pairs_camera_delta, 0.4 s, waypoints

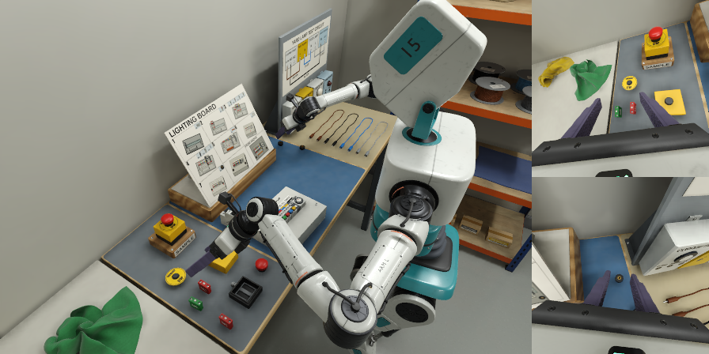R 78 -195 1547, -35 29 89, 80 -40 44, 46. L -176 228 942, -65 57 50, 34 -36 87, 90. Base. Camera 926, -2 -76 -65

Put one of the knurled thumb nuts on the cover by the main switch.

R: position x=-9 y=+33 z=+46 | L: position x=+0 y=+0 z=+0 | base forward=+0 left=+0 turn_left=+0.0
